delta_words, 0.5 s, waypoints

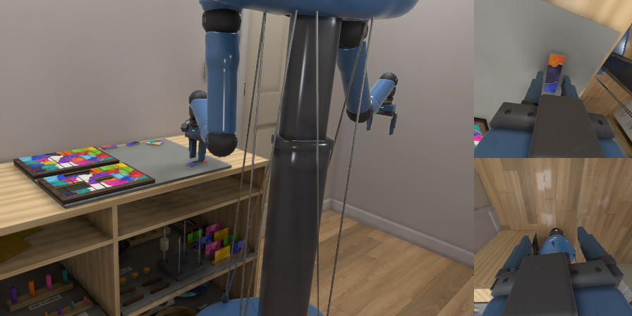R 682 401 1816, 0 100 0, 80 0 -60, 94. L -127 488 1526, 0 100 0, 77 0 -64, 39. Base. Camera 532, 2 30 95, 100 -6 0

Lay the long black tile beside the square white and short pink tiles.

R right 0 L down 13 near 1 tipaway 0 B500500500
